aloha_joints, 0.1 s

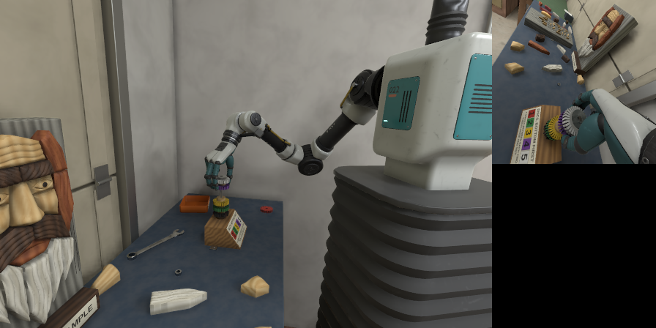R joints 12 37 118 59 -89 -20, 443 -285 1029, 0 0 -100, 73 69 0, 49, tips 15 13 124, 24 78 126, 6 78 125, -10 40 61, -21 39 55. Torso joints 449. Base. Camera 494 480 1275, -17 -96 -23, -99 16 4
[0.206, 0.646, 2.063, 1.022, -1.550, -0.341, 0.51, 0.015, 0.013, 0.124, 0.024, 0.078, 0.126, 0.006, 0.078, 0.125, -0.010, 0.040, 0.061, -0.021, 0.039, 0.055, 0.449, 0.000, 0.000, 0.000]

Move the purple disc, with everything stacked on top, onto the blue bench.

[0.238, 0.680, 2.089, 1.062, -1.577, -0.296, 0.36, 0.015, 0.022, 0.123, 0.024, 0.073, 0.125, 0.006, 0.073, 0.124, -0.010, 0.041, 0.058, -0.021, 0.039, 0.054, 0.449, 0.000, 0.000, 0.000]
